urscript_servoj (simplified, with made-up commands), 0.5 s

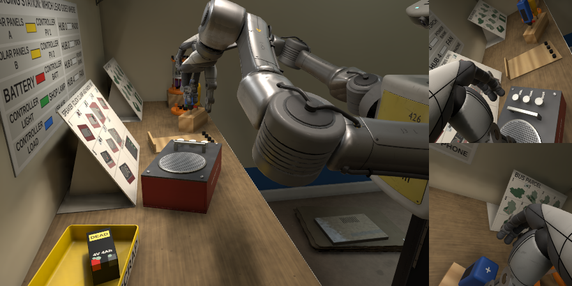R joints 71 92 -49 77 83 -75 27, 635 -684 1094, 1 2 -100, 92 -38 0, 70, tips 12 8 134, 25 94 136, 7 94 135, -11 94 132. L joints 91 28 -50 100 79 -79 32, 597 -143 1079, -1 -4 -100, -52 85 -3, 69, tips 12 -9 134, 26 -93 136, 7 -94 135, -11 -44 71. Torso joints 580. Base. Camera 615 645 1271, -7 -93 -36, -100 6 2
right: servoj([1.2356, 1.6132, -0.8635, 1.3430, 1.4446, -1.3161, 0.4655])
right: rq_move(82)
right: set_thumb([0.012, 0.008, 0.134])
right: set_index([0.025, 0.094, 0.136])
right: set_middle([0.007, 0.094, 0.135])
right: set_ring([-0.011, 0.094, 0.132])
left: servoj([1.5936, 0.4818, -0.8662, 1.7384, 1.3733, -1.3774, 0.5662])
left: rq_move(86)
left: set_thumb([0.012, -0.009, 0.134])
left: set_index([0.026, -0.093, 0.136])
left: set_middle([0.007, -0.094, 0.135])
left: set_ring([-0.011, -0.044, 0.071])
set_torso([0.580])
set_base([0.000, 0.000, 0.0000])

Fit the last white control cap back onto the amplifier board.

halt
